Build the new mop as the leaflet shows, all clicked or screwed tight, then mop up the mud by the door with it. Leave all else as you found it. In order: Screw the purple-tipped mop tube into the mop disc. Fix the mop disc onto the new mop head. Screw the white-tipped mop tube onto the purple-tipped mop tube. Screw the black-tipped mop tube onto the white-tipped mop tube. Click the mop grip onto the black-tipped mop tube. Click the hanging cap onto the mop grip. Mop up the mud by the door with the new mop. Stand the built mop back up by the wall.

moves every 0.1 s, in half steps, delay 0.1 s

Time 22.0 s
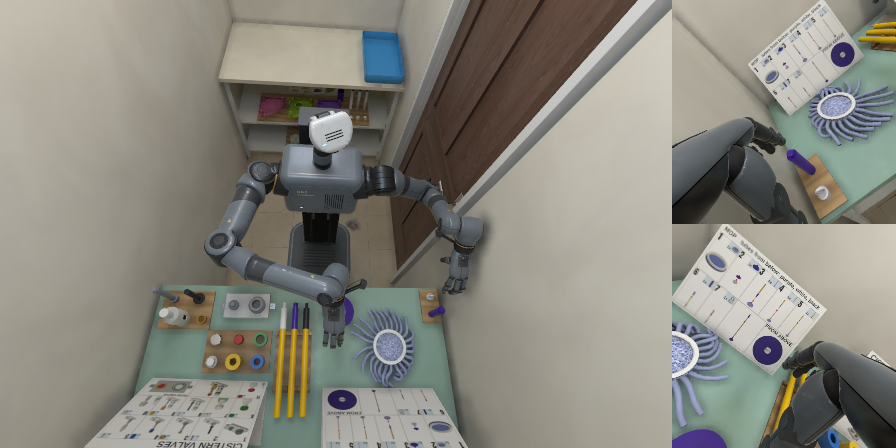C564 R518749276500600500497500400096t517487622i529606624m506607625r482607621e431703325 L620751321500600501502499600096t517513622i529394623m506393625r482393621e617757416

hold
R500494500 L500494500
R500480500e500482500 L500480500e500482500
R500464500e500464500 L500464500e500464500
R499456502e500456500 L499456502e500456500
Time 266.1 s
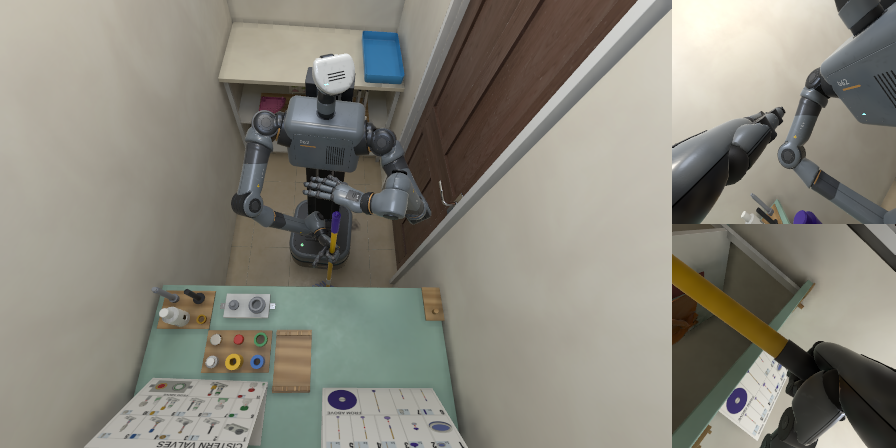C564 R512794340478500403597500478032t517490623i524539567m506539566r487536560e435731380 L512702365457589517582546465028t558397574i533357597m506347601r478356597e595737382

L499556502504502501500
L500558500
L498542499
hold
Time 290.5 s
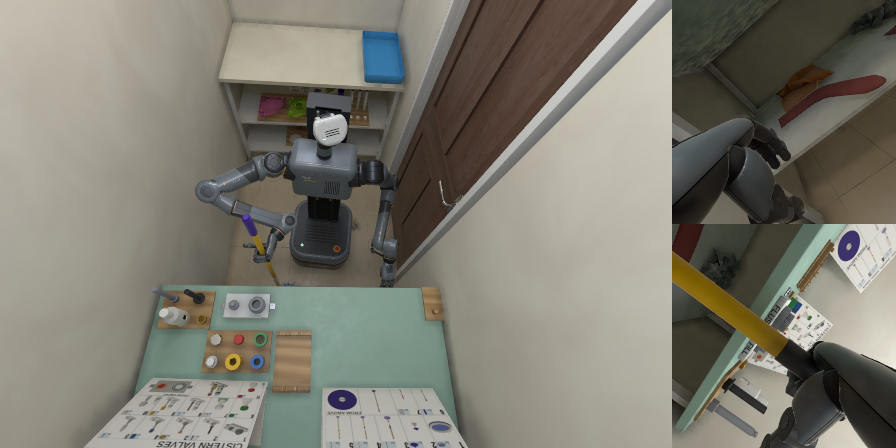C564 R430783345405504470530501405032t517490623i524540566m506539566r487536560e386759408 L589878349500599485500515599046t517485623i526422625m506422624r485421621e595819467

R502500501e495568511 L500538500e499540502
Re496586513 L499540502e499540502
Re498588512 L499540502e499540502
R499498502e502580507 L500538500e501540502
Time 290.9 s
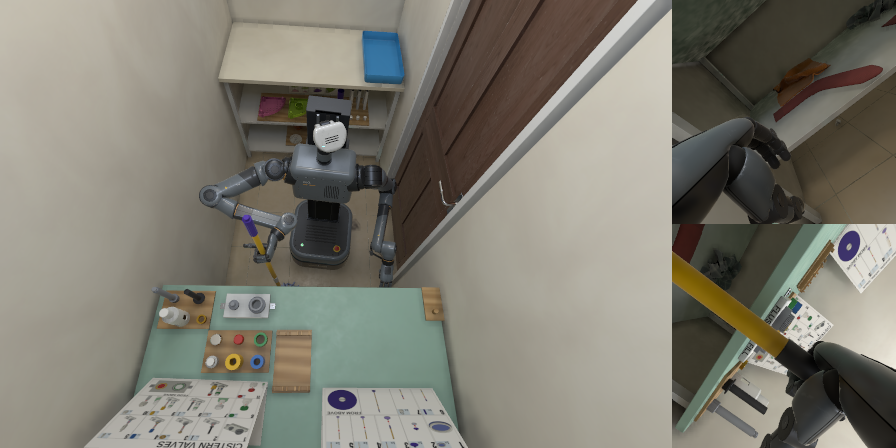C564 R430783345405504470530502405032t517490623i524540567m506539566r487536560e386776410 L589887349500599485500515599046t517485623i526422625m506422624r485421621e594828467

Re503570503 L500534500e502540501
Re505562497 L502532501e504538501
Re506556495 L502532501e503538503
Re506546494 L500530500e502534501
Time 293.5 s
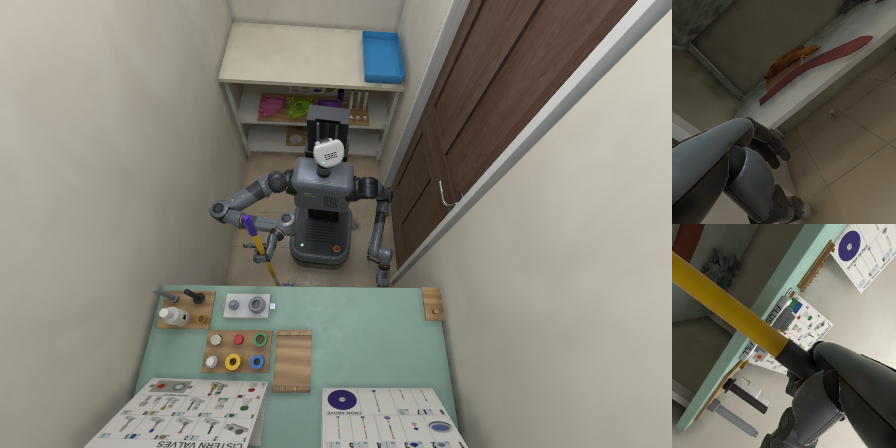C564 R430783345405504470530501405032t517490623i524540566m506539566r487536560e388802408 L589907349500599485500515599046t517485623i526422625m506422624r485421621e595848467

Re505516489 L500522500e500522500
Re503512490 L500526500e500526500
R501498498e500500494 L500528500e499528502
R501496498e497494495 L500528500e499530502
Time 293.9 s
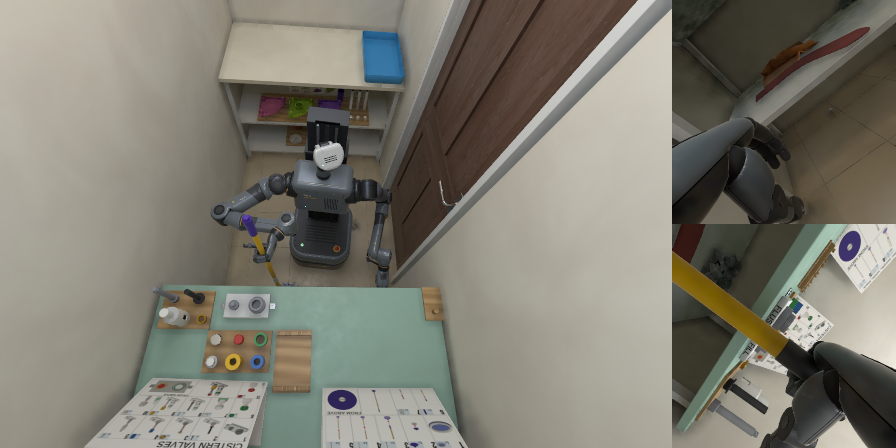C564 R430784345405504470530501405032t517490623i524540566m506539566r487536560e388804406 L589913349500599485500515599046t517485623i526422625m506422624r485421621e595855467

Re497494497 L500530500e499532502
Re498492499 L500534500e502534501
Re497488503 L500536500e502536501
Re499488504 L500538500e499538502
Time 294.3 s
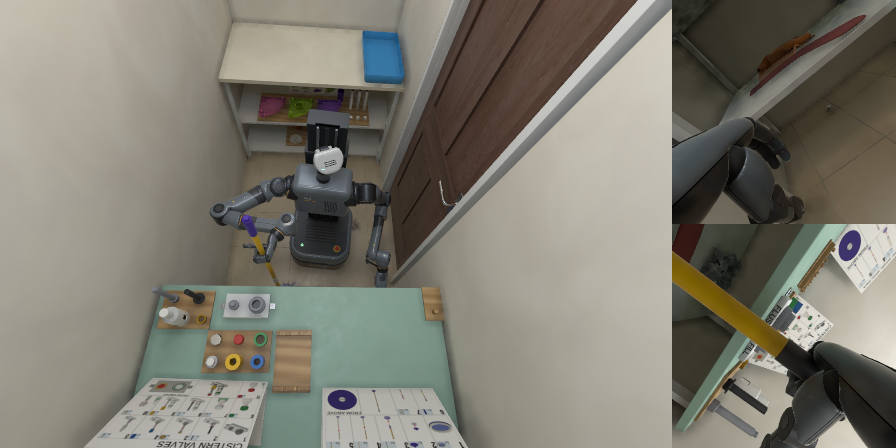C564 R430783345405504470530501405032t517490623i524540566m506539566r487536560e387802406 L589920349500599485500515599046t517485623i526422625m506422624r485421621e595862467

R501496502e501498502 L500540500e499540502
Re503510497 L500540500e499540502
Re506516495 L500542500e499540502
Re506518495 L500544500e499540502
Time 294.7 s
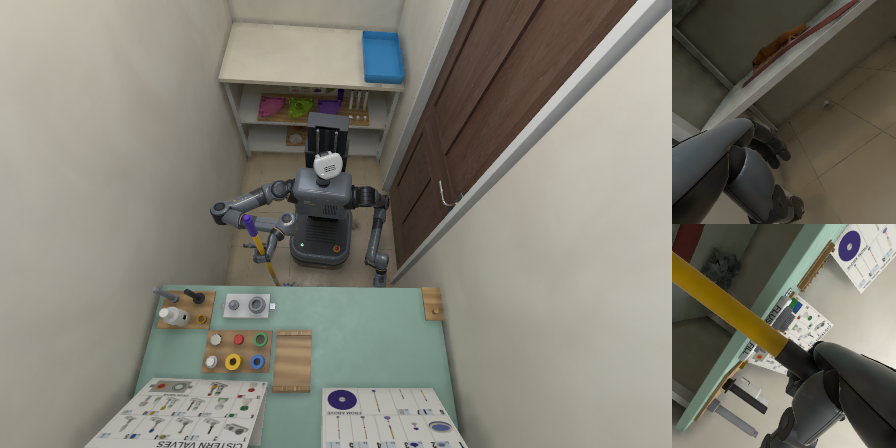C564 R430783345405504470530501405032t517490623i524540566m506539566r487536560e388803406 L589929349500599485500515599046t517485623i526422625m506422624r485421621e595871467

Re506520495 L500544500e499542502
Re506520494 L500544500e498542501
Re506520494 L502544501e498540501
Re508520494 L502542501e499538502
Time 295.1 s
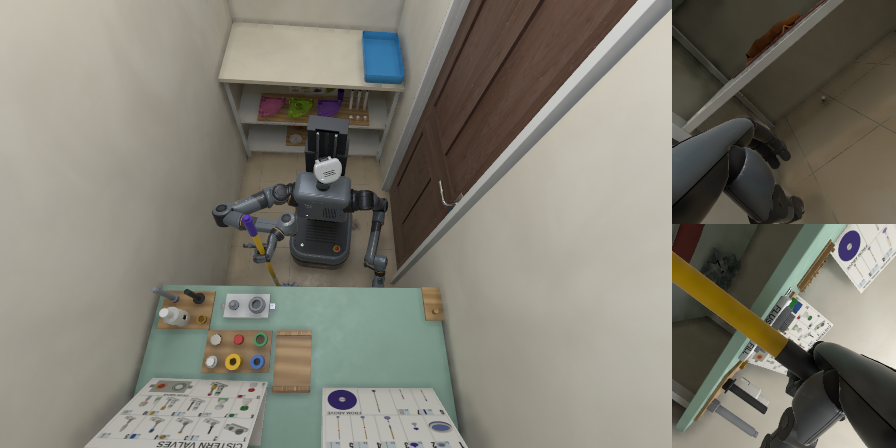C564 R430783345405504470530501405032t517490623i524540566m506539566r487536560e389807406 L589939349500599485500515599046t517485623i526422625m506422624r485421621e594880467

Re508520494 L500540500e499540502
R500498500e509522492 L499538502e501540502
Re509522492 L500540500e501540502
Re511522493 L500540500e500540500
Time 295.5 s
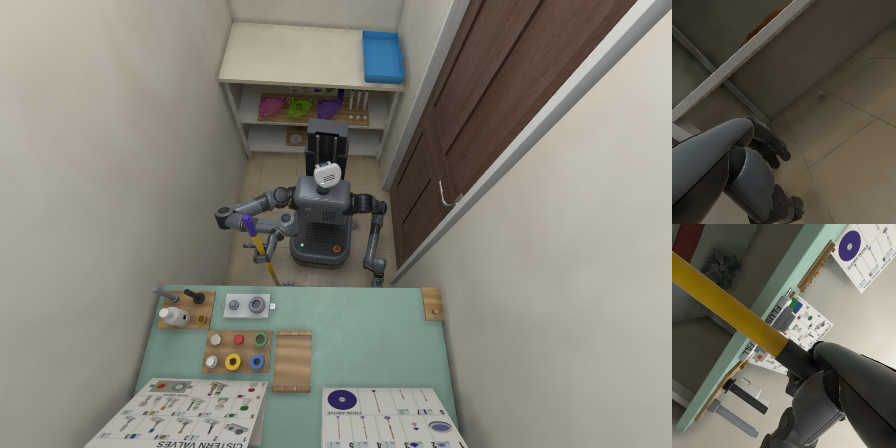C564 R430783345405504470530501405032t517490623i524540566m506539566r487536560e390812404 L589948349500599485500515599046t517485623i526422625m506422624r485421621e595888467

Re511522491 L500540500e500540500
Re511522491 L500540500e499540502
Re511522491 L500540500e499540502
Re511522491 L500538500e499540502
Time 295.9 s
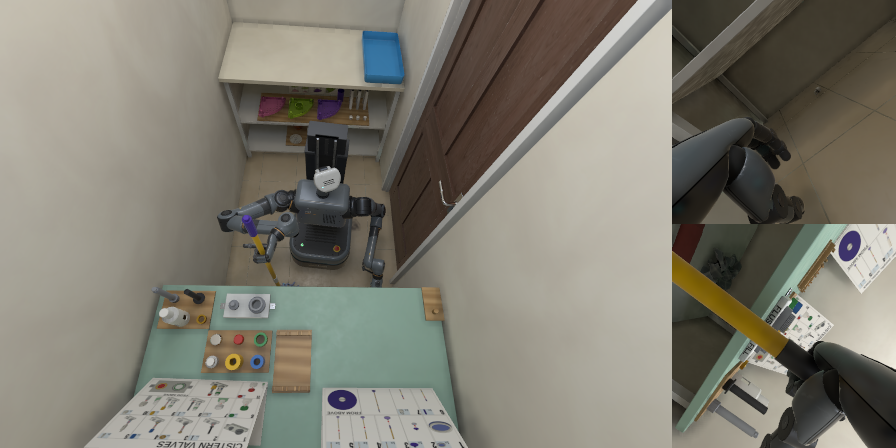C564 R430783345405504470530501405032t517490623i524540566m506539566r487536560e392817403 L589957349500599485500515599046t517485623i526422625m506422624r485421621e594897467

Re513522491 L500538500e501540502
R502498501e513522491 L500540500e502542501
Re513524491 L500542500e500542500
Re513522491 L500542500e499540502
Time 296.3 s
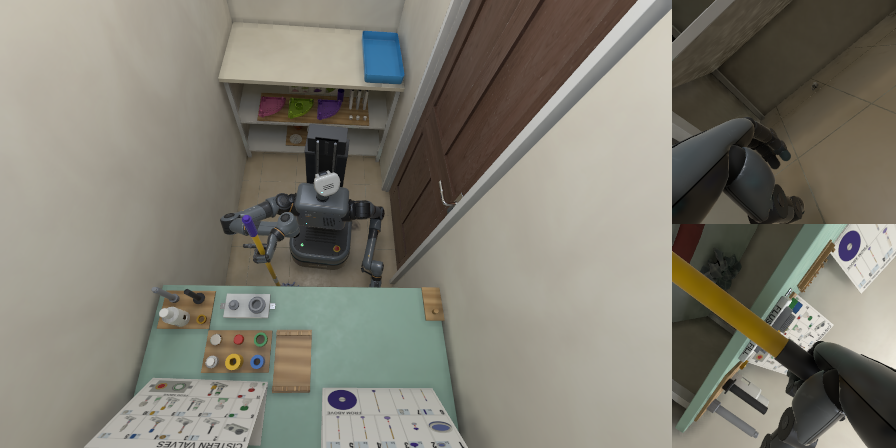C564 R430783345405504470531501405032t517490623i524540566m506539566r487536560e395822401 L589965349500599485500515599046t517485623i526422625m506422624r485421621e595906467

Re513522491 L500540500e499540502
Re515522492 L500536500e501540502
Re514522494 L500534500e501540502
R499498502e514520494 L500534500e503538503
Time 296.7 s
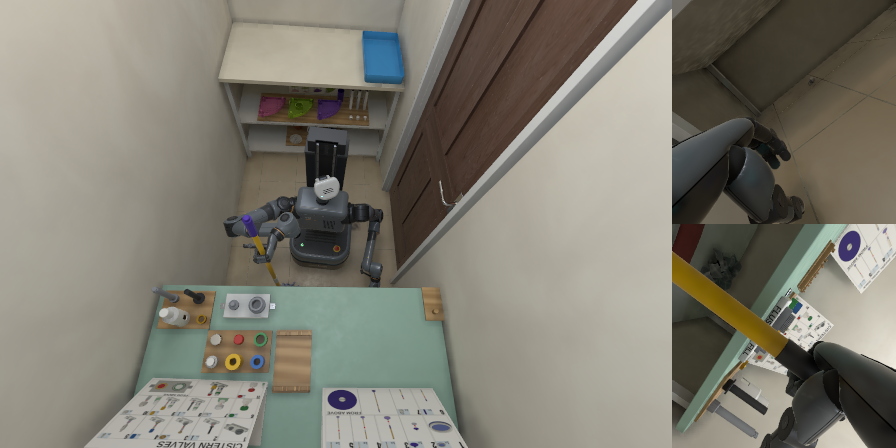C564 R430783345405504469531501405032t517490623i524540566m506539566r487536560e398827400 L589974349500599485500515599046t517485623i526422625m506422624r485421621e595915467

Re514520494 L500532500e504538501
Re514518494 L500530500e501534502
R502500501e512514495 L500526500e499528502
Re509510497 L500524500e499524502
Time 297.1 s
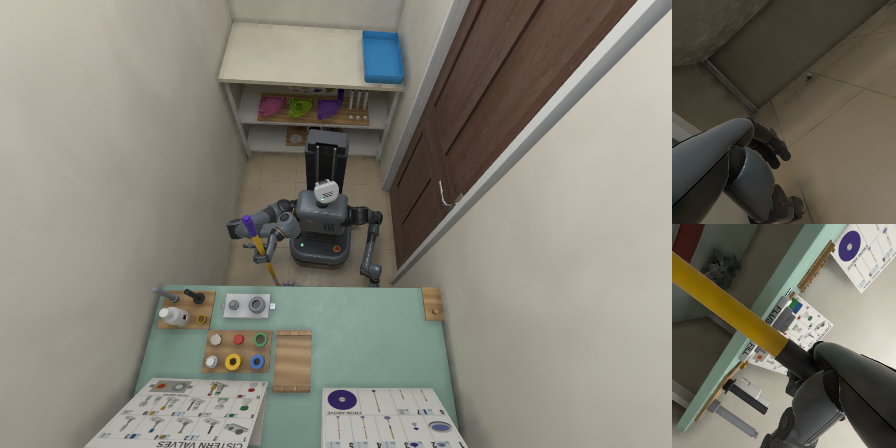C564 R430783345405504469531501405032t517490623i524540566m506539566r487536560e400831399 L589980349500599485500515599046t517485623i526422625m506422624r485421621e595922467

Re509510497 L500522500e500522500
Re509510497 L500520500e500520500
Re507508496 L500516500e500516500
Re507506498 L500514500e500514500
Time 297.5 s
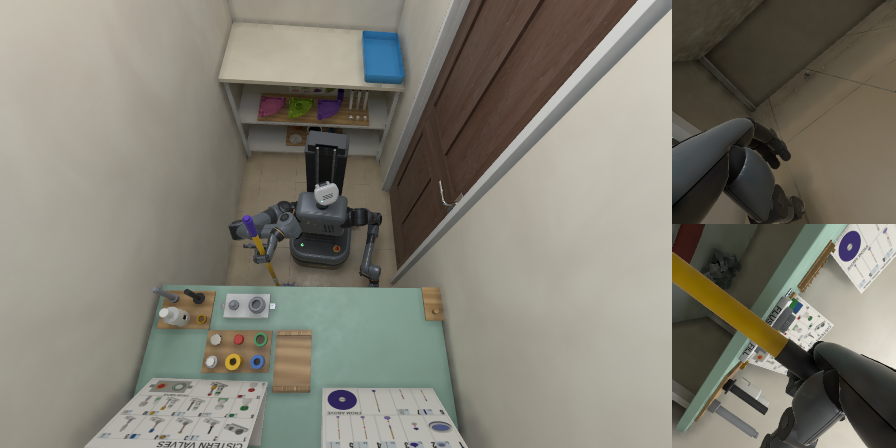C564 R430784345405504469531501405032t517490623i524540566m506539566r487536560e402833399 L589984349500599485500515599046t517485623i526422625m506422624r485421621e595926467

L500512500e500510500
L500508500e500508500
L500504500e499506502
L500502500e499504502
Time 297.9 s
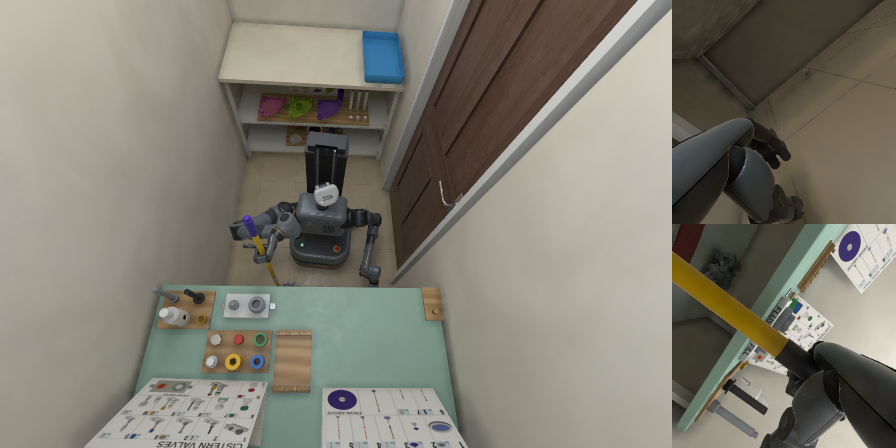C564 R430784345405504469531501405032t517490623i524540566m506539566r487536560e403834399 L589986349500599485500515599046t517485623i526422625m506422624r485421621e595928467

hold
hold
hold
B502500497
B510500485
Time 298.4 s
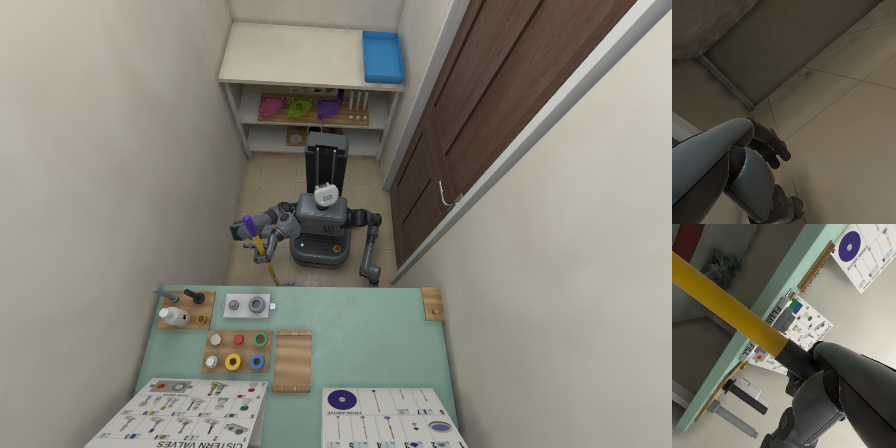C564 R430783345405504470531501405032t517490623i524540566m506539566r487536560e402834399 L589986349500599485500515599046t517485623i526422625m506422624r485421621e595928467

B522499466
R496500499501502496500 L499502498 B533498449
B537498445
L498500499 B533499452
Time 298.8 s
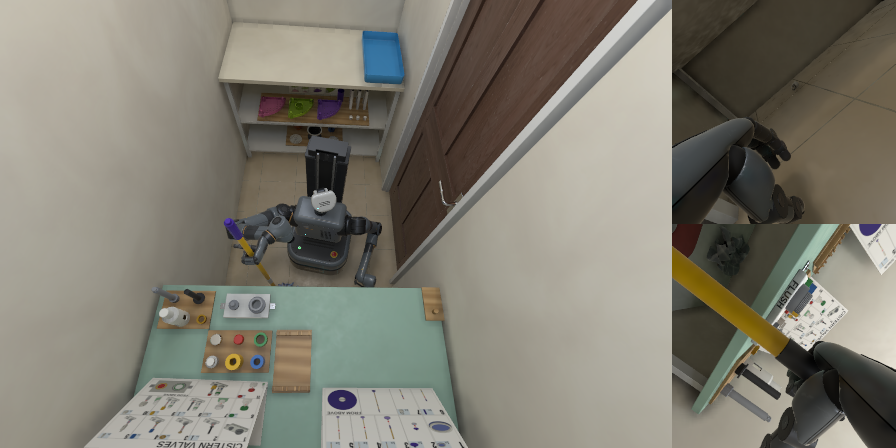C564 R413784344402505483517501401032t517490623i524539566m506539566r487536560e393834401 L572986327498599485513515598046t517485623i526422625m506422624r485421621e593929443

R501498502500500500500 B524499467
B512500483
L502500501 B509500488
R504496501 B516500477
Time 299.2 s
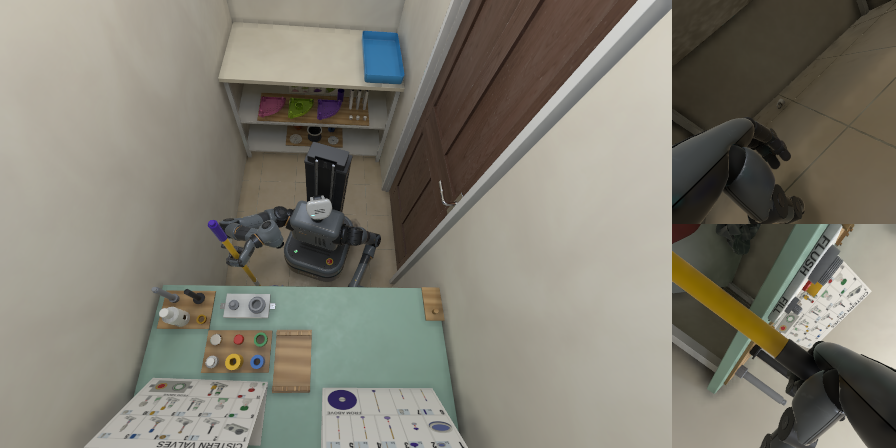C564 R404784344401504490510501401033t517490623i524540567m506539566r487536560e389834402 L561986316497599486519514597046t517485623i526422625m506422624r485421621e591929431

L500500500 B528499456
R496500499 L498500499 B536498444
B536498445
B529499459
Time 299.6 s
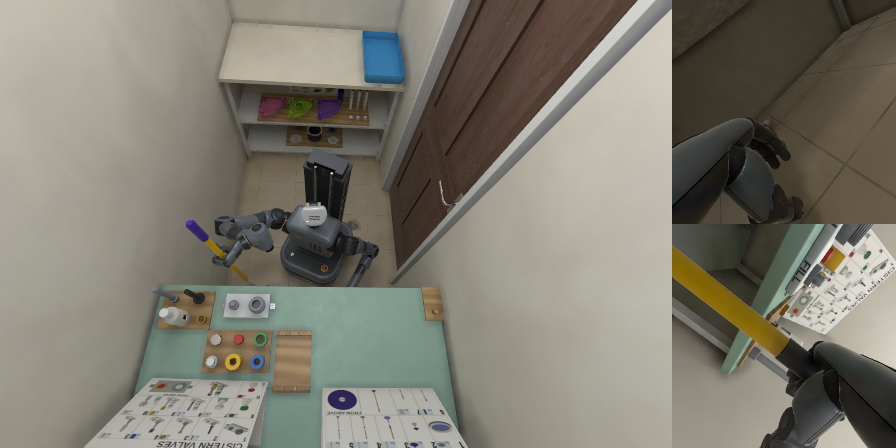C564 R388784346400505503497501400032t517490623i524539566m506539566r487536560e382834405 L540986298495599486532515594046t517485623i526422625m506422624r485421621e586929412

B517499478
R504496501500500500500 B508500489
L502498501 B512500482
B524499463
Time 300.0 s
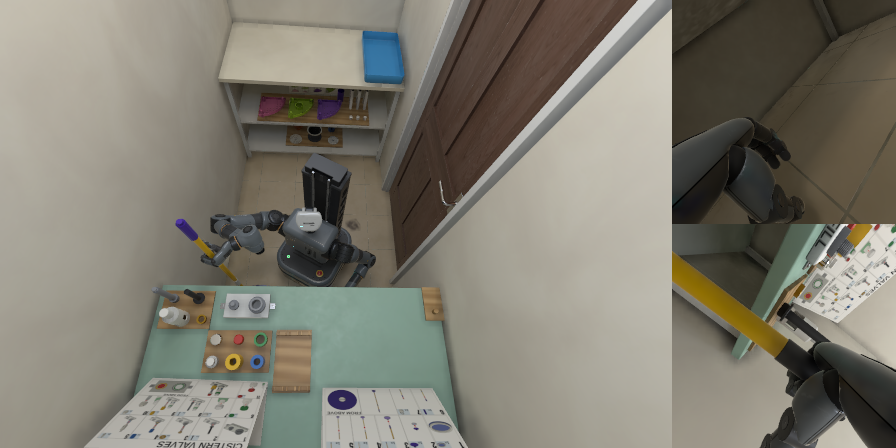C564 R379783347401503510490501401033t517490623i524540567m506539566r487536560e375834407 L527986288494599487539515591046t517485623i526422625m506422624r485421621e579929394

R496502499 L498500499 B535498447
B537498445
L498500499 B532498454
L500500500 B521499470
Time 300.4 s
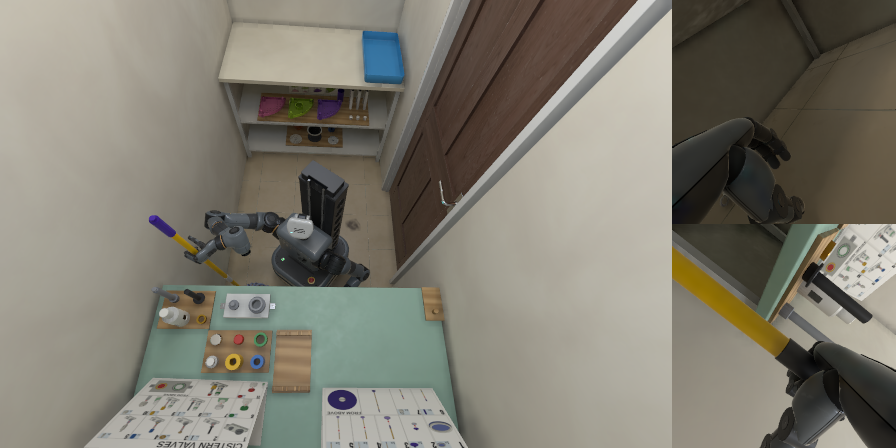C564 R360784354404504526474502403032t517490623i524539566m506539566r487536560e366834414 L497986272492599488553514584046t517485623i526422625m506422624r485421621e565929369

hold
R504494499 L504500501
hold
hold
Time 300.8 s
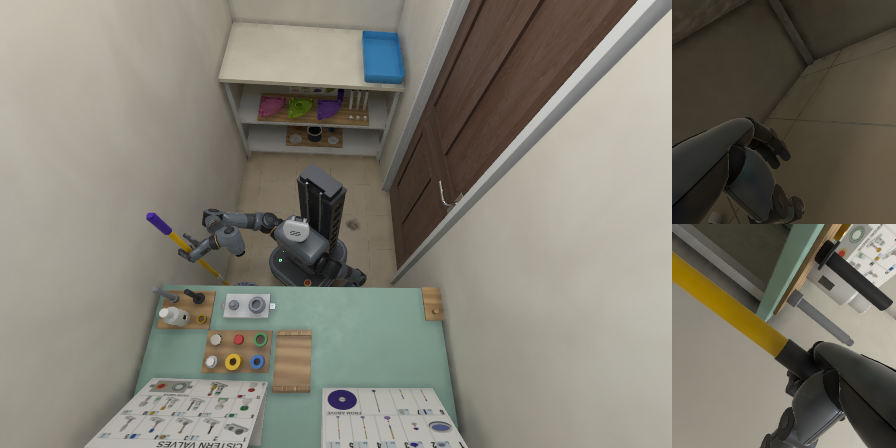C564 R358783354404503527473502404033t517490623i524540567m506539566r487536560e365834414 L494987271492599488554514583046t517485623i526422625m506422624r485421621e563928366

hold
hold
B500500500
hold
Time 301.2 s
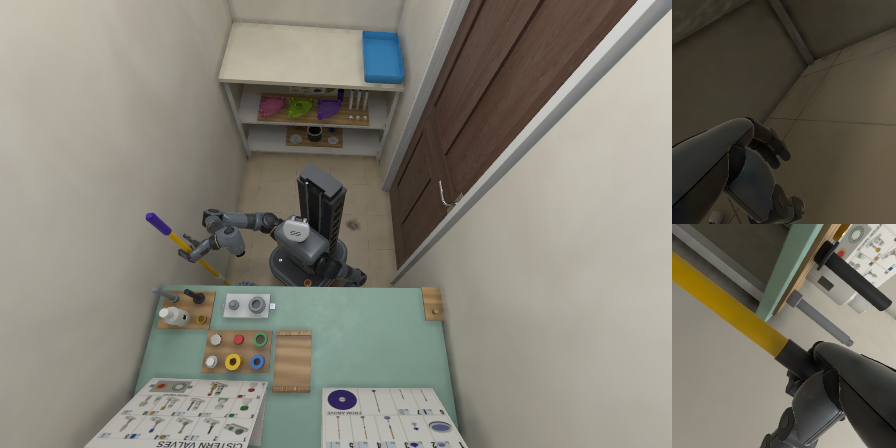C564 R358783354404503527473502404033t517490623i524540567m506539566r487536560e365834414 L494987271492599488554515583046t517485623i526422625m506422624r485421621e563928366

hold
hold
hold
hold
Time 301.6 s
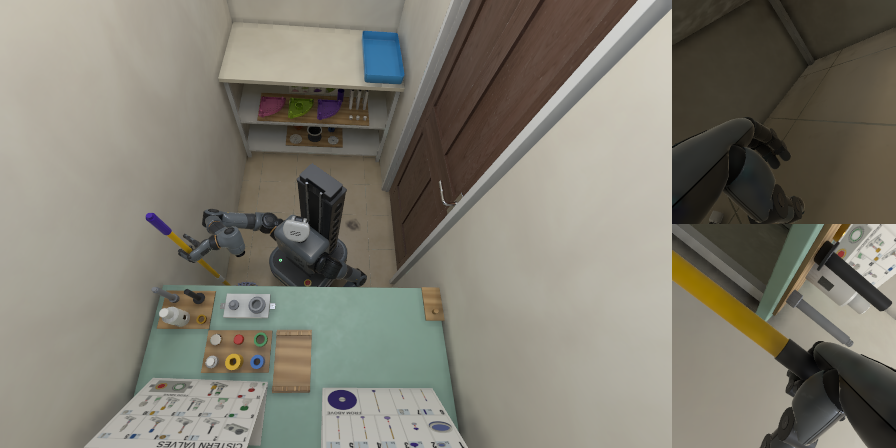C564 R358784354404503527473502404033t517490623i524540567m506539566r487536560e365834414 L494987271492599488554515583046t517485623i526422625m506422624r485421621e563929366

hold
hold
hold
hold
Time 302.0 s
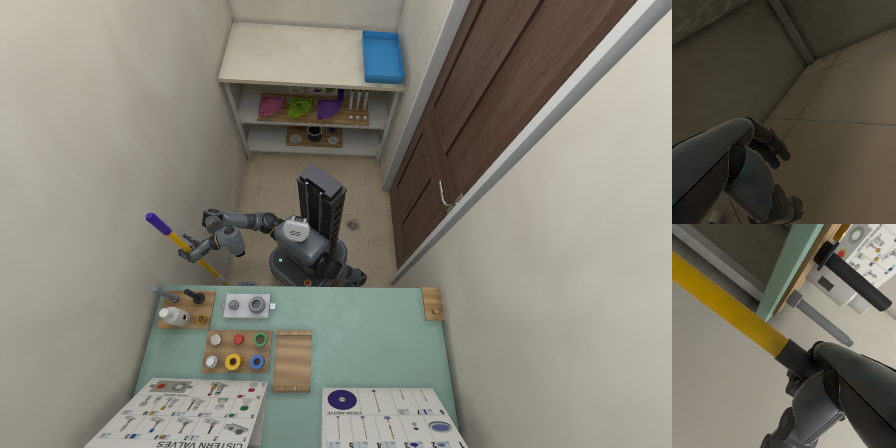C564 R358784354404503527473502404033t517490623i524540567m506539566r487536560e365834414 L494987271492599488554515583046t517485623i526422625m506422624r485421621e563929366

hold
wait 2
Lt500502501i500497501m500499500r500501500
Lt500509501i501488502m500493501r501509498
Lt500519501i502481501m500483502r502527483
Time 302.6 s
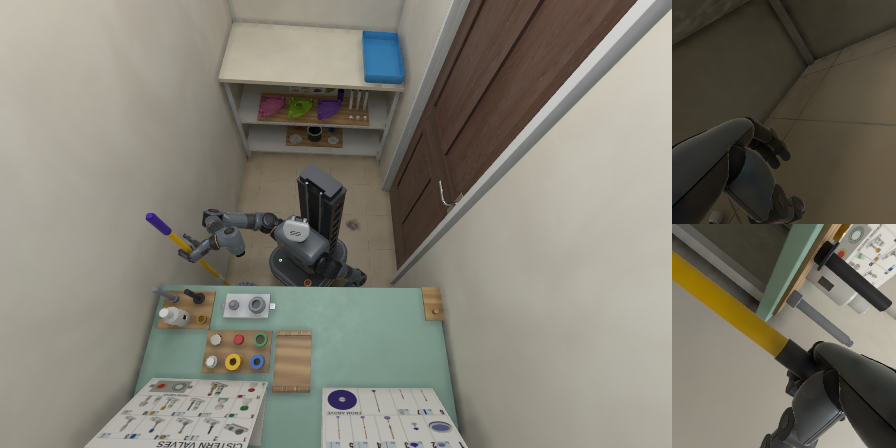C564 R358784354404503527473502404033t517490623i524540567m506539566r487536560e365834414 L494987271492599488554515583047t517485624i526421625m506422624r485422621e563929366

Lt500524498i502481499m500476500r502537459
Lt500519497i502484497m500479499r501526453
Lr500510465
Lr500502487
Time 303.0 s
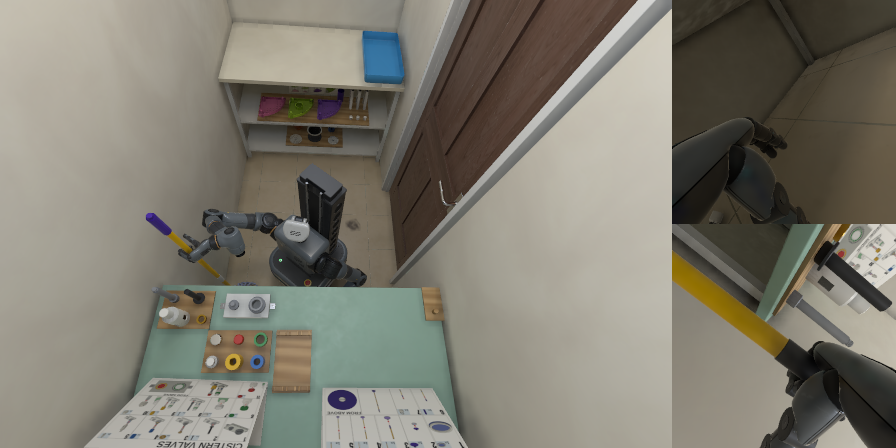C564 R358784354404503527473502404033t517490623i524540567m506539566r487536560e365834414 L494987271492599488554515583093t517509623i529399625m506398625r487459583e563929366

Lr500500495
L501500498t500499500i500501500m500501499
L515502479500488500500t500494502i499507501m500507500
L533504454502472501500t500488502i499511501m500512500
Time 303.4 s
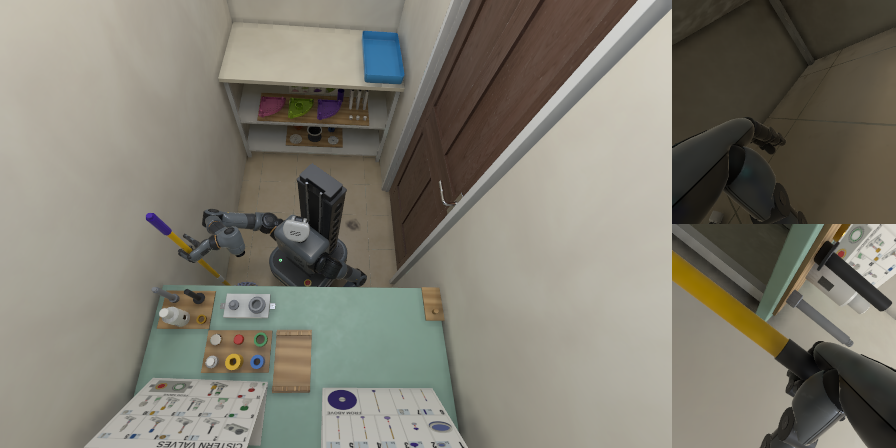C564 R358784354404503527473502404033t517490623i524540567m506539566r487536560e365834414 L494987270492599488553515583096t516512622i529396624m506394624r487460567e562929366

L543506442502464501500t500486501i499514500m500512500
L544506438502462501500t500490500i499512500m500512500
L544508438502462499500t500491499i499512500m500512500
L542508438502462499500t500489500i499506500m500512500
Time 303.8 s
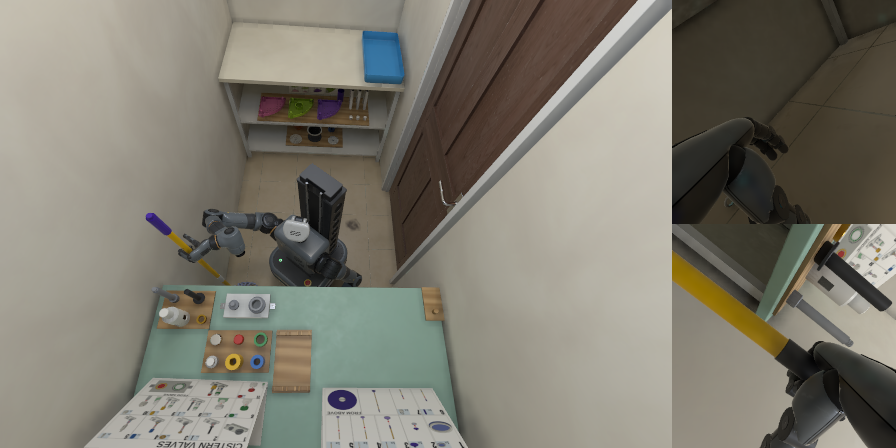C564 R358784354404503527473502404033t517490623i524540567m506539566r487536560e365834414 L502988259494599488533513593072t517498624i527411625m506408625r487460567e555934365

L542506438502462499500t500494500i500505500m500505500
L545506436502462501500t500495500i500504500m500505500
L545506436500462500500t500497500
L544506438501464498500t500496500
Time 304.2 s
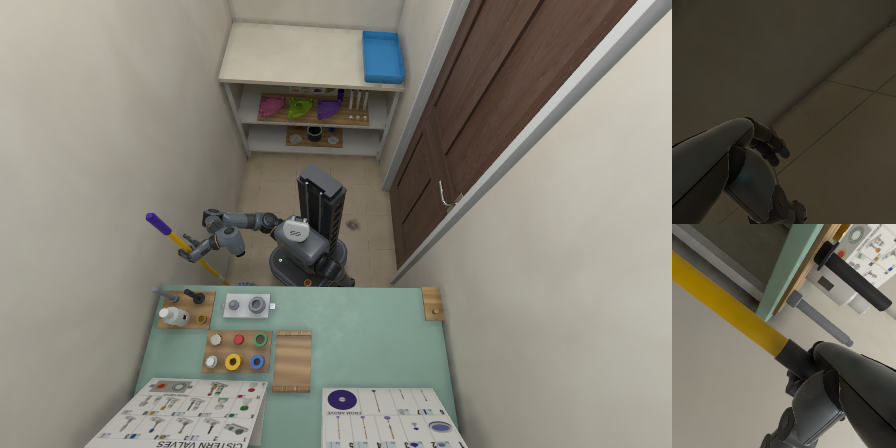C564 R358784354404503527473502404033t517490623i524540567m506539566r487536560e365834414 L511989246498599489505511599055t517490624i527418625m506418625r487460567e545939358

L542504438502464499500t500493500i500504500m500504500r500500499
L542506438502462501500t501500500i500501500m500501500
L542506438502462499500t500500499e467496438
L544506438502462499500t500501500
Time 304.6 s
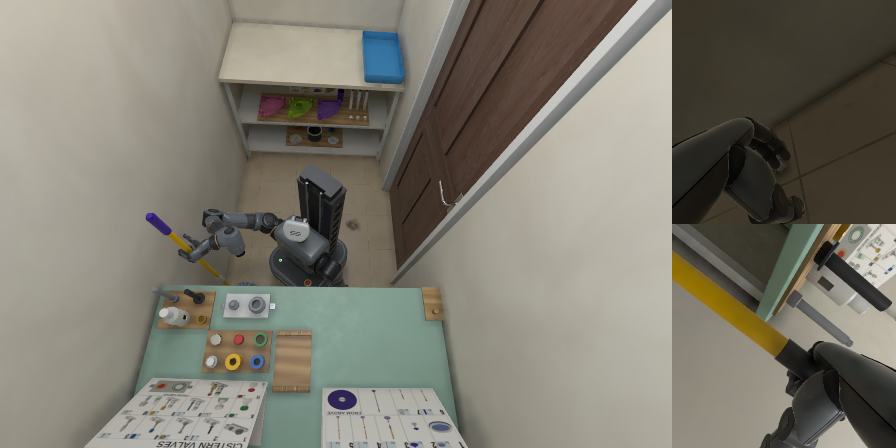C564 R358784354404503527473502404033t517490623i524540567m506539566r487536560e365834414 L522991231501600491475509596046t517485624i526422625m506422625r487460566e534940344

L545504436501462498500m500499500
L542506438501464498500
L528502456500476500500
hold
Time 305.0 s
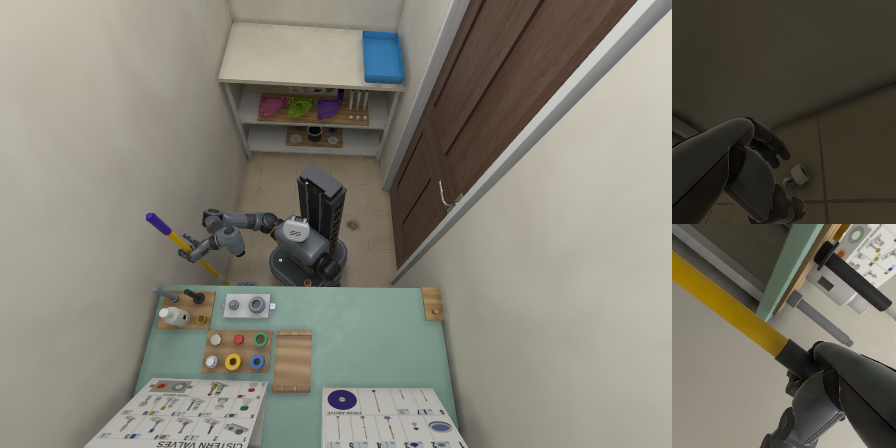C564 R358784354404503527473502404033t517490623i524540567m506539566r487536560e365834414 L531993218504600493450508586047t517485624i526421625m506421625r487460566e528937330

L502500499
hold
hold
L502512492502504501500
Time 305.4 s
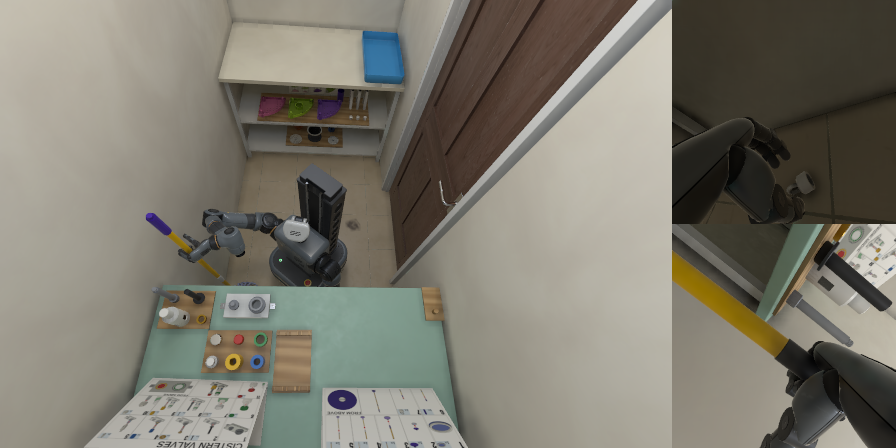C564 R358784354404503527473502404033t517490623i524540567m506539566r487536560e365834414 L532993217504600493449508585047t517485624i526421625m506421625r487460566e528936330

L507528483504508501500
L508536480506510502500
L508536480505510504500
L507530485503506503500
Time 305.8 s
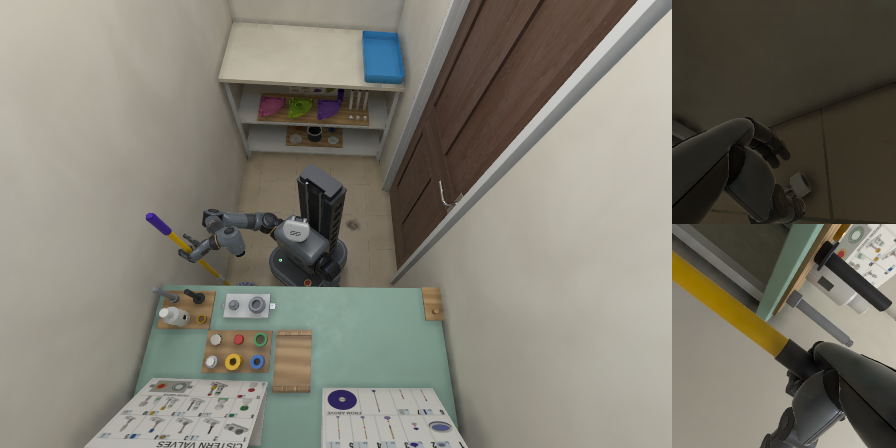C564 R358784354404503527473502404033t517490623i524540567m506539566r487536560e365834414 L533999214502600496453504588047t517485624i526421625m506421625r487460566e528934326

L503526497
L500522500
L500522500
L500516500
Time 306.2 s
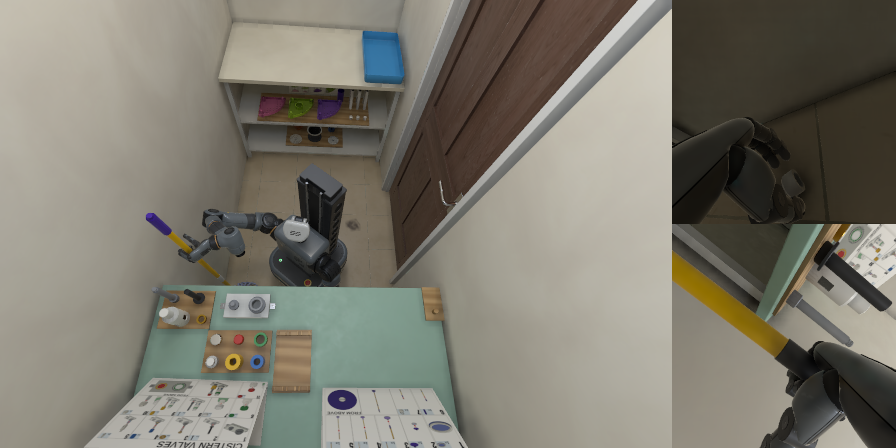C564 R358784354404503527473502404033t517490623i524540567m506539566r487536560e365834414 L534999213501600498455503589047t517485624i526421625m506421625r487460566e527932322

L500512500
L500510500
L500510500
hold
